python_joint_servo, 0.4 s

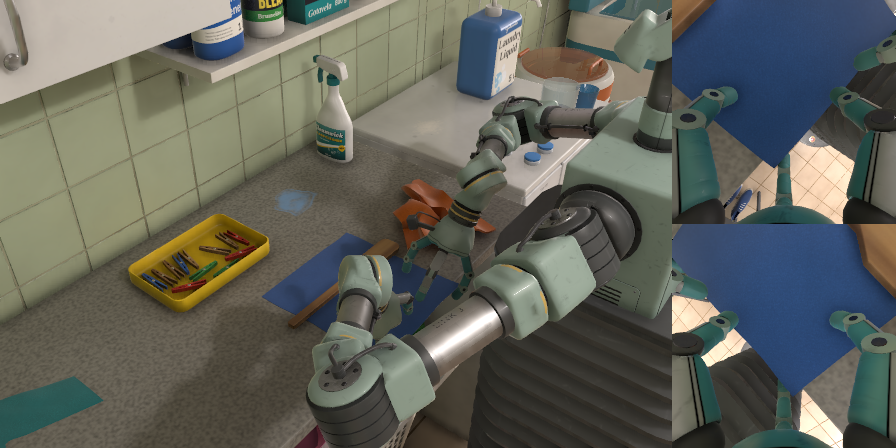R joints 70 18 -93 128 -154 87 -19, 349 71 19, 15 43 -89, 29 -88 -37, 112, tips 0 -64 147, 56 32 147, -55 32 146. L joints 54 75 -75 136 -124 66 -63, 344 237 20, 16 -43 -89, -28 -88 37, 113, tips 0 64 147, 56 -33 147, -56 -32 146. Torso joints 379. Camera -182 974 920, 53 -62 -59, -77 -64 -2
right.servo_j([1.227, 0.320, -1.628, 2.235, -2.684, 1.523, -0.335])
right.gripper.move(0.112)
right.move_thumb(0.000, -0.064, 0.147)
right.move_index(0.056, 0.032, 0.147)
right.move_middle(-0.055, 0.032, 0.146)
left.servo_j([0.945, 1.309, -1.309, 2.372, -2.167, 1.145, -1.097])
left.gripper.move(0.113)
left.move_thumb(0.000, 0.064, 0.147)
left.move_index(0.056, -0.033, 0.147)
left.move_middle(-0.056, -0.032, 0.146)
torso.move(0.379)

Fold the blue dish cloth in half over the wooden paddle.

right.servo_j([1.271, 0.320, -1.593, 2.235, -2.618, 1.532, -0.357])
right.move_thumb(0.000, -0.064, 0.146)
right.move_middle(-0.056, 0.032, 0.146)
left.servo_j([0.994, 1.310, -1.280, 2.376, -2.118, 1.198, -1.120])
left.move_thumb(0.000, 0.065, 0.147)
left.move_index(0.056, -0.033, 0.146)
